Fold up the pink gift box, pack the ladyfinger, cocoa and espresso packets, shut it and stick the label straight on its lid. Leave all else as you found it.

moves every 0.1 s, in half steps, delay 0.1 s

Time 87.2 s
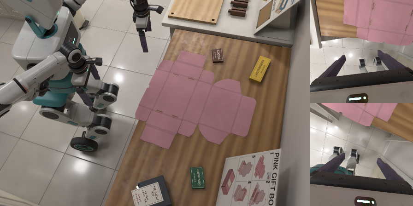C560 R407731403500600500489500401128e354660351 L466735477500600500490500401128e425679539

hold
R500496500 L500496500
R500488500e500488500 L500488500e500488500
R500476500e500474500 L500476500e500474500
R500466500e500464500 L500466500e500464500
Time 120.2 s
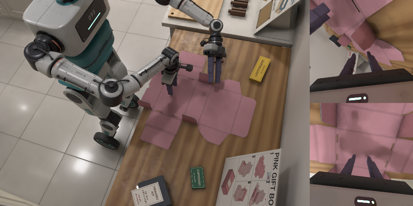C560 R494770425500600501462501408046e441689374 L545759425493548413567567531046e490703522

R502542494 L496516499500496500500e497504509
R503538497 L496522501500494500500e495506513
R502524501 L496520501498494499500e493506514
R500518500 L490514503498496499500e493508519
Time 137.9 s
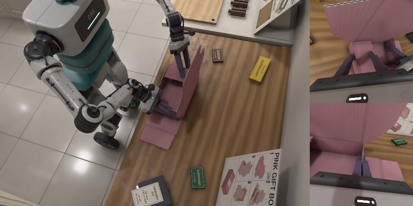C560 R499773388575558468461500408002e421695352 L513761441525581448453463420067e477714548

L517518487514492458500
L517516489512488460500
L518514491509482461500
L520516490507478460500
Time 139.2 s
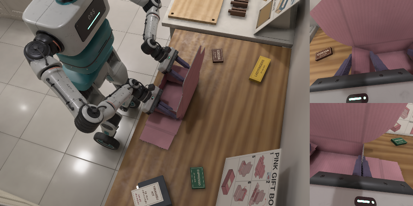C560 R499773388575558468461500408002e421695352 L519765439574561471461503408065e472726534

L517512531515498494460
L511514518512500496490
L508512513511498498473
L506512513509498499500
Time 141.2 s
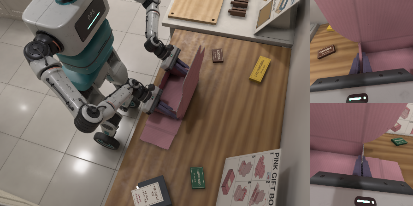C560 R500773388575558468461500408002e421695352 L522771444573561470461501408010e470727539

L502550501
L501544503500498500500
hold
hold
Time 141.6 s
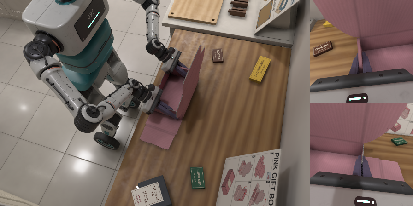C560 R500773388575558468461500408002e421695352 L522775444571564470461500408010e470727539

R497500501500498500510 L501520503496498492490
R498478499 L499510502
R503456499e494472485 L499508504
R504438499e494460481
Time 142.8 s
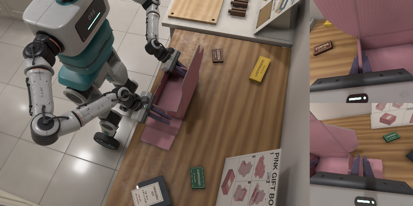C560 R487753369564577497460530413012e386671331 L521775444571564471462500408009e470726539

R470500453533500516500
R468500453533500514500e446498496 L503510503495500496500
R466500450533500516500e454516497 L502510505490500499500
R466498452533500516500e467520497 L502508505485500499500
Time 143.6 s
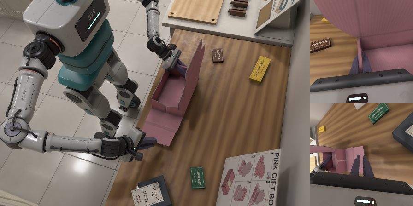C560 R471751345544579543449561440012e372675330 L521775445567563461463483409009e468725547

R512548532513500492500 L503508503482500502500
R525556557510500489500
R530558572512500489500
R533558577513500488500
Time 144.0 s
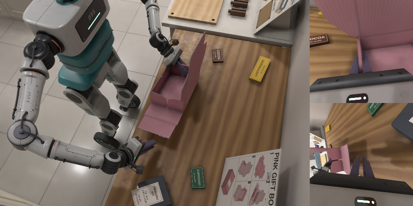C560 R474761354548570553453571448012e376682331 L521775445565561455463473411009e467724549

R531554574512500489500
R530548572509502493500e521556514
R527536562504502495500e514548513 L502508501503500492500
R521518550501500496500e512524508 L502508501510500489500
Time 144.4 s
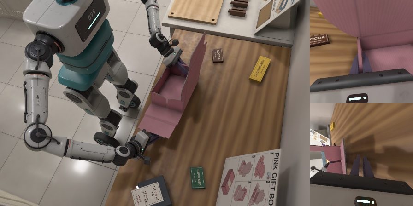C560 R480773370552562558458578454012e381693334 L521775445565562455463473411009e467724549

R516504533501500498500e509506503 L502508501517500487500
R508502520e508500501 L502510501522500484500
R505500517 L501510498522500484500
R506496513 L501510498520500486500
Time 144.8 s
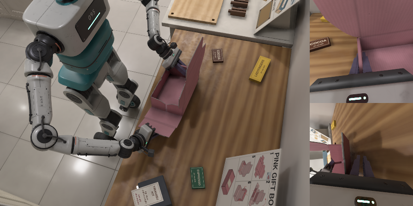C560 R483774376553561559459579455012e383694334 L521775445568564464462490408009e469726543

R506488513500500500500 L502510501515500486500
R509480518503500499500
R510476520503500497500
R511474523503500497500
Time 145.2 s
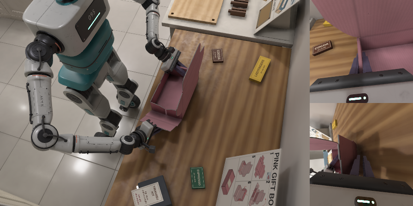C560 R485771380554560559459580456012e384693334 L521775444571564469461498408009e469726540

R508480520
R505490510
hold
hold
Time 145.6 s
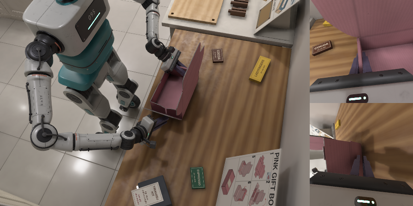C560 R486768383554559560460580456012e384692334 L521775444570564468461498408009e469726540

hold
R487492476503500499540
R474482459503500499540
R479470474500500500540
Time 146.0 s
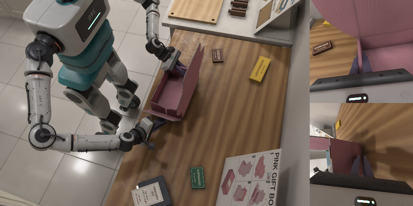C560 R483766378555558560460581457016e380691333 L521775444571564469461499408009e470727540

R499462504500500500540
R512460521500500500528
R515464531
R518478545503500499500e517490500
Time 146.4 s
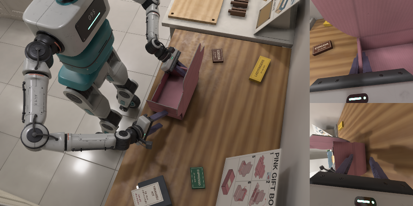C560 R484757382555559560460581457065e379687332 L521775444571564470461499408009e469727540

R525494557503498497500e535498504
R537508559495488496500e554508510
R544514556483478494500e569508515
R530516540470480496500e564482512
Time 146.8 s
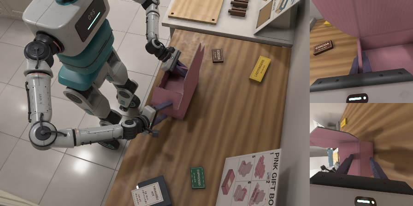C560 R491758393551560561467580450065e390687334 L521775445571564471462499407009e469726540

R514514522460486499500e555448506
R507510511456490498500e558426510
R506510508456490498500e562418515
R507510505461494495500
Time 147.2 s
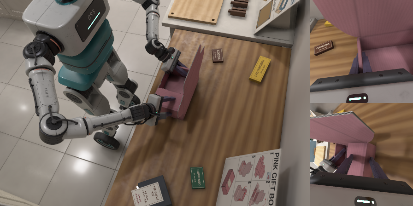C560 R493760396548576544474560424066e403672336 L521775445571564471462500407009e470727539

R508510503468500493500
R506512502471502492500e525492513
R508514501466502488500e511534504
R513514498461504484500
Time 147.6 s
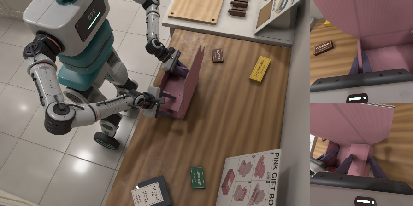C560 R494762397553581524477541412066e409669339 L521775445571564471462500408009e470727539

R518512496460506482500
R521510495460510482500
R522510493462516481500
R520512492465520477500
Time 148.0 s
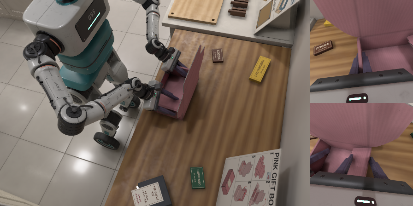C560 R498764396565576495474516405066e417679344 L521775445571565471462500408009e470727539

R520514492465520477500
R517512493469520479500e552546556
R512508496481514487500
hold
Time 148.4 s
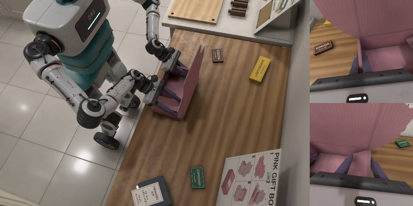C560 R502765395573562470462501408066e426688354 L521775445571565471462500407009e470727539

hold
hold
R497504484494498504460
R491506471487498506460
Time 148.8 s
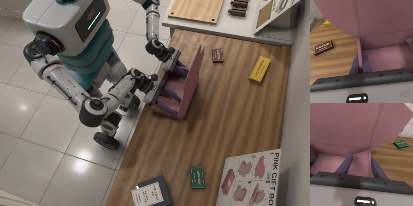C560 R502765394573562470462499407066e426688354 L521775445571564471461500408009e470726539

R487510466487500506460
R487512470487502506500
R493510477488502504460
R496508488490500505490
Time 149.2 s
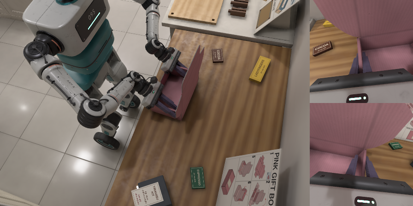C560 R499766389571561466463491408025e425687353 L521775444570564470460500408009e470726540

R496508488490502505490
R498508489490504505490
R499508491497504503490
R499506491506504500490e494498494
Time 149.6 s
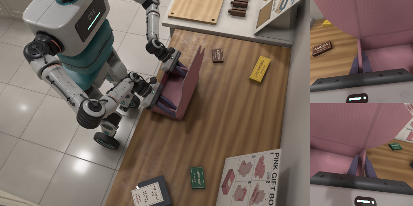C560 R499766389572561467464492407021e424687352 L521775444570565470460500408009e470726539

R498506493510504497490e491498490
R498506495510504497491
R499506496504502499492
R499506497499502502492
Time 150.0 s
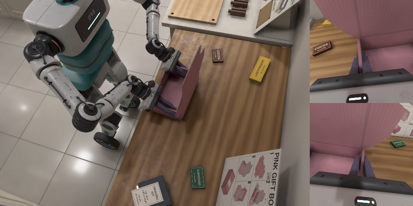C560 R499766388574561471462502407014e421687349 L521775444570565470461500408009e470726539

R501506498499500504493
R501506498497500503493
R499506497497500503494
R500506500497500503495
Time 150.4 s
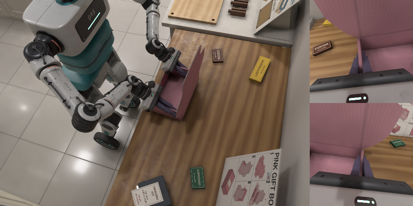C560 R499766388573561470462501408009e421687349 L521775444570565470461500408009e470726539

R499506502499498502495
R499506502499498502495
hold
R499508502499498502508
R499514502
R499522502
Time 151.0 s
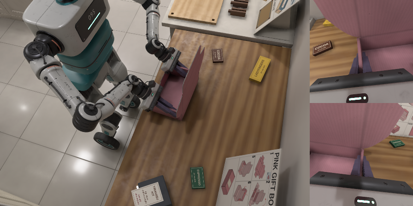C560 R499766388573561470461500408009e422687350 L521775444570565470461500408009e470726539

R499534502
R499542502500498500506
R499542502
R500550500502498501500e503522510
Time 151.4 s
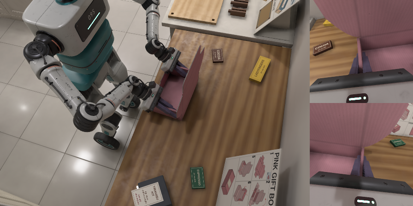C560 R499771388573561469461500408010e422691351 L521775444570564470461500408009e470727539

R500546500
R497546501
R500544500
hold
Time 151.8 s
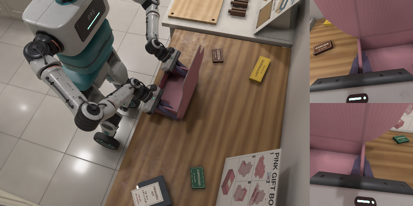C560 R499775388571564471462500408010e423691352 L521775445571564471462500408009e470727539

hold
hold
R503534497497498490524 L507522498498500493525
R503536497 L510534497
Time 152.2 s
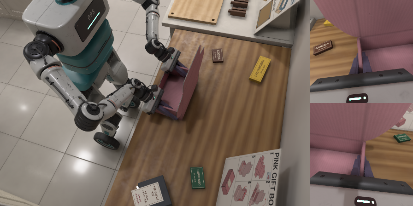C560 R499775388570565471462500408009e423691352 L521775445571564471462500408009e470727539

L510538497
hold
hold
R503530497 L512528502
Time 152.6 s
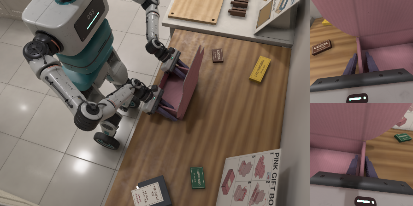C560 R499776389570566472462501407034e422691351 L520776444569566470461499408034e470727539

R502500494 L515498501e497500503
R503464492 L515462501e505492504
R504426495 L513424500e511486504
R501406498 L502408501e518478504
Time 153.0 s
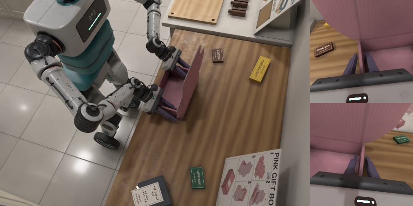C560 R499768388572564471463500407034e421687349 L522767444571563470461500408034e472725539

R498412495 L500414506e520476505
R491424489500502500500 L501424515500500500500e518474510
R471446469504502512500 L500444542505500510500e515466529
R450466449507500522500 L500466572510500520500e512456551
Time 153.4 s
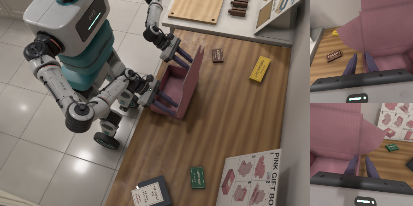C560 R495751384570566471462500408034e416676343 L522751449570565471462500408034e476718543

R438478440510500525500 L500478585510500527500e507450564
R435482437512500527500 L498482590512500527500
R435482437512500527500 L498482592512500527500
R433482437512500527500e409462475 L498482592512498527500
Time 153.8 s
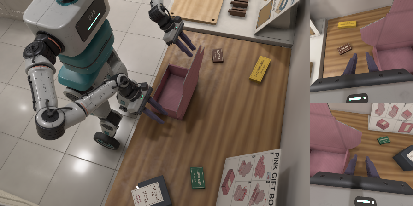C560 R481746370555580478462500407034e396666334 L522746469556580477461500408034e476707558

R433482437510500527500 L497480594512498527500
R438482440510500525500 L497482588510500527500
R462490463507500517500 L499490552507500517500
hold
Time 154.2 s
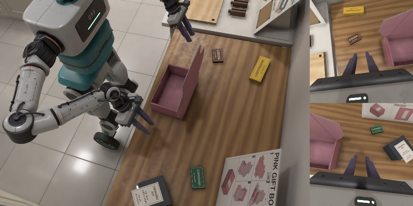C560 R469742359542590485463501407034e379662331 L521742486541590483461500408034e473697568

hold
L500502500
hold
hold
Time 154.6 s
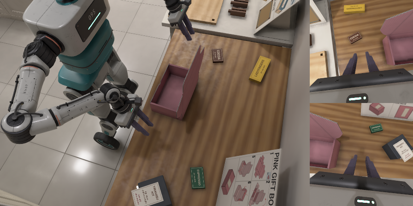C560 R469742359541590484462500407034e380662331 L521742486541590483462500408034e474697568

hold
R497500501
hold
hold
hold
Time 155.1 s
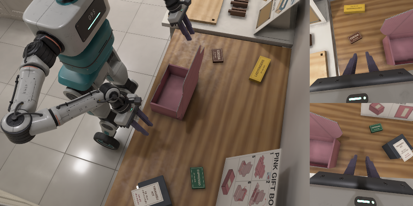C560 R469742359541590484462500407034e380662331 L521742486541590483462500408034e474697568

B503500500
B513500498
B528500495
B541500492
B551500490
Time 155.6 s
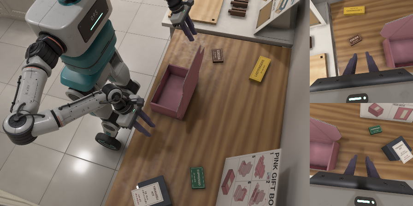C560 R475742355541590483461500408034e388662327 L529742482541590483461500408034e485697563

B557499489
B558499489
B556499490
B550500491
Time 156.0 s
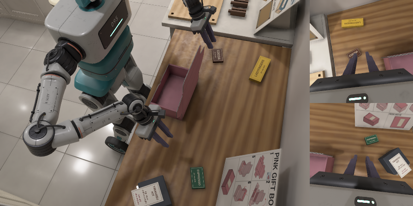C560 R495743342540590482458500409034e407662317 L553742466540590482458500409034e512697549

B541500492
B529500494
B516500497
hold
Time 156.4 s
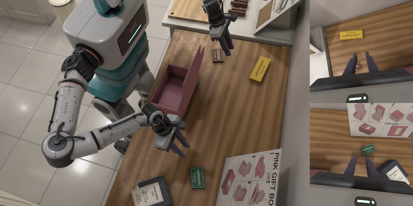C560 R507743333539590481456500410034e417662311 L568742456539590481456500410034e526697541

hold
hold
hold
hold
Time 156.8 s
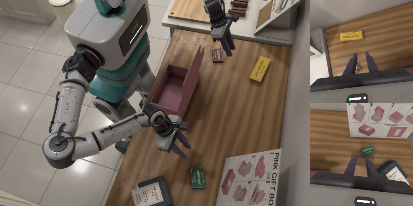C560 R507742333540590481456500410034e417662311 L568742457539590481456500410034e526697541

hold
hold
R508506488501492504540 L523506500495478507536
R516514478501484509540 L545512499493454514500
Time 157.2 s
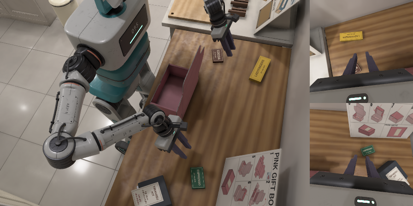C560 R508743332539590482458500409034e417662311 L570742457539590482462498407034e527698540

R519518475503480510540 L553514495490448516500
R517516474503480510540 L552512497491448514500
R516514474503480510540 L551512499491448514500
R517514474502482511538 L552512497490448516500
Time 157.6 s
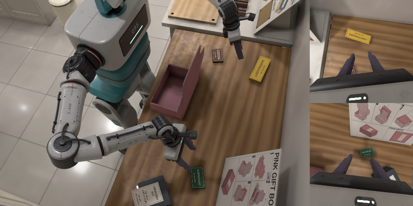C560 R512747326534594490473499404090e420662311 L581746456533594490503489401070e531702529

R517514474500482511500 L552512497490448516500
R517514474501480509500 L550512496491448514500
R516514474501480509500 L550512496491448514500
R515516476501482509500 L551512494491448514500
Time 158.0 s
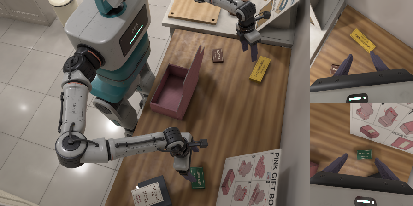C560 R516750321527596496488499401110e426663312 L593748455523597495543485411070e535704517

R514516477502482511500 L550512496493450514500
R514516479503482510500 L550512496491450514500
R509520486501490504500 L551512494491448514500
R503522492 L547516493492450512500
